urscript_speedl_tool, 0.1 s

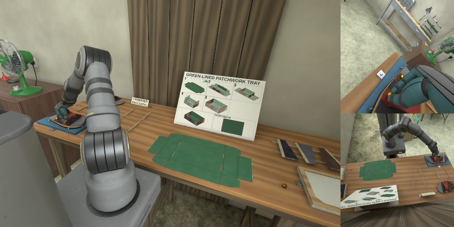R -523 433 752, 0 100 1, -93 0 37, 0, tips 12 31 105, 13 47 106, 5 36 62. Base. Camera 486, 1 45 89, 100 -3 0

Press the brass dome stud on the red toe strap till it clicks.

speedl(in_tool([-0.005, -0.006, 0.017, 0.00, 0.00, 0.00]), a=5)
rq_move(254)
set_thumb([0.000, 0.000, 0.000])
set_index([0.000, 0.000, 0.000])
set_middle([0.000, 0.000, 0.000])
set_base([0.000, 0.000, 0.00])
